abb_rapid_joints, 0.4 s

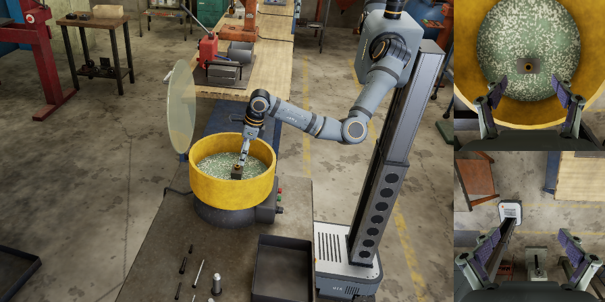R joints 5 146 109 146 -79 11, 401 -337 554, 0 0 -100, 0 -100 0, 106. L joints 22 38 88 38 -99 -1, 543 428 233, 20 0 -98, 1 -100 0, 85. Torso joints 931. Camera 437 1522 997, 12 -82 -56, -99 -17 3
T_ROB_R: MoveAbsJ [4.7,146.4,109.3,145.8,-78.6,10.7], vmax, fine, tool0;
T_ROB_R: g_MoveTo 106.0;
T_ROB_L: MoveAbsJ [22.1,38.3,87.8,38.0,-98.9,-0.7], vmax, fine, tool0;
T_ROB_L: g_MoveTo 85.5;
Set_torso [930.9];

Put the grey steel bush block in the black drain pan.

T_ROB_L: MoveAbsJ [22.5,33.2,78.7,32.6,-91.5,-5.9], vmax, fine, tool0;
